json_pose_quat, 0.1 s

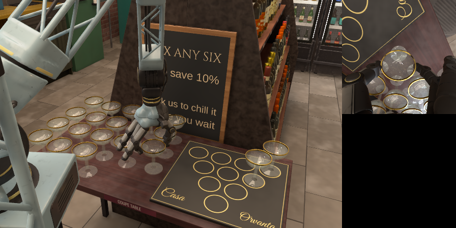R 548 -250 98, 1 -1 -100, -48 88 -1, 80, tips 0 -55 176, 30 117 164, 0 48 178, -30 117 164. Base. Camera -348 -346 721, 88 3 -48, 4 -100 2
{"arm": {"position": [0.548, -0.250, 0.098], "rotation": [0.002, -0.250, 0.968, -0.004], "gripper": 0.080, "thumb": [0.000, -0.055, 0.176], "index": [0.030, 0.117, 0.164], "middle": [0.000, 0.048, 0.178], "ring": [-0.030, 0.117, 0.164]}, "base": [0.000, 0.000, 0.000]}

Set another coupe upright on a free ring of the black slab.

{"arm": {"position": [0.546, -0.265, 0.120], "gripper": 0.065, "thumb": [0.000, -0.042, 0.175], "index": [0.030, 0.109, 0.170], "middle": [0.000, 0.031, 0.176], "ring": [-0.030, 0.109, 0.170]}}
